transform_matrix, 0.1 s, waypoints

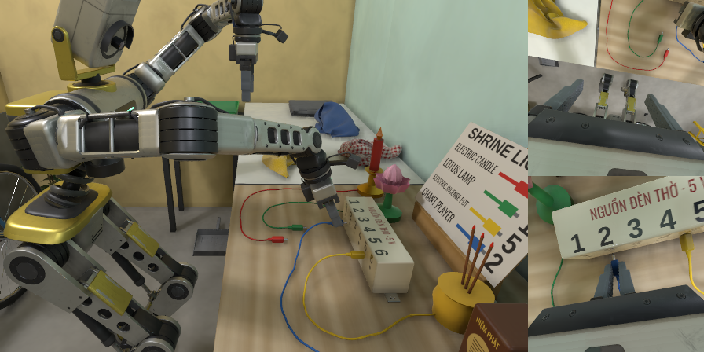R 613 -93 52, 42 2 -91, 5 -100 0, 12. L 392 95 308, 0 0 -100, 0 -100 0, 110. Base. Camera 463 -799 478, -3 91 -41, 100 4 1
right matrix: 0.908 0.046 0.416 0.613 0.040 -0.999 0.023 -0.093 0.416 -0.004 -0.909 0.052; gripper: 0.012
left matrix: 1.000 0.001 0.000 0.392 0.001 -1.000 0.000 0.095 0.000 0.000 -1.000 0.308; gripper: 0.110
base: 0.000 0.000 0.000

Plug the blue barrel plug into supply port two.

right matrix: 0.904 0.057 0.423 0.618 0.050 -0.998 0.027 -0.092 0.424 -0.004 -0.906 0.051; gripper: 0.000
